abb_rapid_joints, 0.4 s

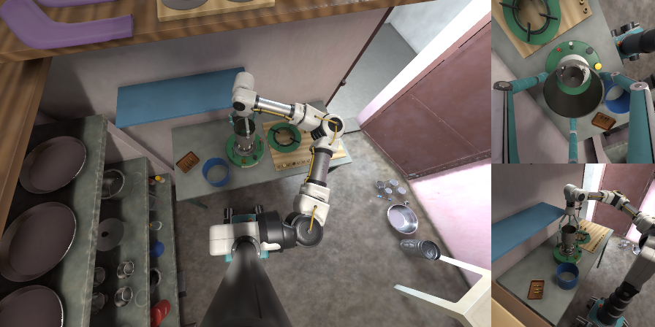R joints 100 28 -82 102 100 -101 -52, 563 -49 302, 0 -1 -100, -61 79 -1, 114, tips 0 -62 199, 55 32 200, -56 32 199. Torso joints 379. Base. Camera 54 -11 1078, 36 -3 -93, -9 -100 0
MoveAbsJ [100.2,28.3,-82.0,102.4,99.9,-100.6,-52.4], vmax, fine, tool0;
g_MoveTo 113.8;
Set_thumb [0.0,-61.8,199.1];
Set_index [55.1,32.4,199.6];
Set_middle [-55.6,32.2,199.3];
Set_torso [379.0];
Set_base [0.0,0.0,0.0];

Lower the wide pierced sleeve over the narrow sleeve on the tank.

MoveAbsJ [96.7,29.1,-83.7,104.2,96.3,-98.0,-52.1], vmax, fine, tool0;
g_MoveTo 99.2;
Set_thumb [0.0,-40.9,198.2];
Set_index [29.6,17.3,198.5];
Set_middle [-28.3,15.7,198.2];
Set_base [-0.1,0.0,0.0];
